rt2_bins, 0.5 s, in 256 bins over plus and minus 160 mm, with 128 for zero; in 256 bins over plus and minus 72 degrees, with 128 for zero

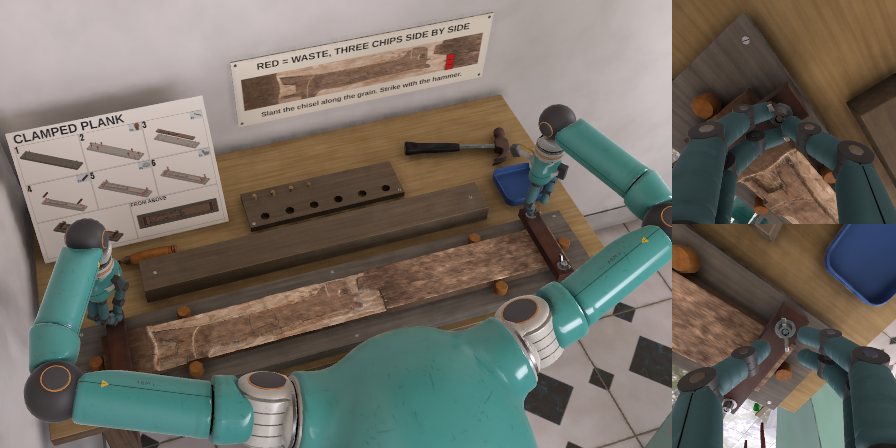R 461 -465 89, -1 -1 -100, 61 -80 0, 24, tips 0 -21 146, 12 20 147, -12 20 147. L 469 462 60, -1 0 -100, 77 -64 -1, 0, tips 0 7 143, 12 -16 148, -12 -5 144. Base. Camera -489 307 1376, 61 -20 -77, -30 -95 0

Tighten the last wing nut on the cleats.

0 128 128 128 128 128 128 207 128 128 128 128 128 128 128 128 128 128 129 127 129 128 158 255 128 149 141 128 99 143 128 122 130 128 128 128
